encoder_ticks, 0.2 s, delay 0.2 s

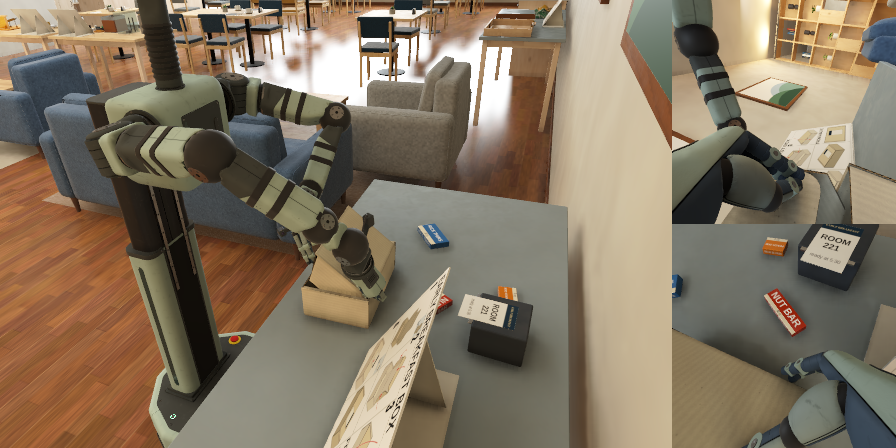R joints 104 14 25 64 0 -43 15, 569 -95 110, -55 57 -62, 76 2 -65, 81, tips 14 -9 104, 20 85 106, 5 87 105, -8 34 56. L joints 79 22 45 109 -50 21 -137, 442 -94 136, 58 -53 -62, -7 72 -69, 0, tips 12 -35 103, 20 -40 105, 5 -41 104, -9 -35 51. Torso joints 797. Base. Camera 854 -871 761, -35 78 -52, 92 38 -4
3236,2209,2331,2779,2043,1553,2216,81,14,-9,104,20,85,106,5,87,105,-8,34,56,2945,2302,2557,3292,1477,2289,486,0,12,-35,103,20,-40,105,5,-41,104,-9,-35,51,797,0,0,2048

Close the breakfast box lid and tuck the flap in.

3289,2197,2293,2895,2040,1704,2159,81,11,-8,104,20,87,105,5,87,105,-8,34,56,2901,2277,2529,3234,1427,2242,398,0,13,-38,102,20,-40,105,5,-42,104,-9,-35,50,797,0,0,2048
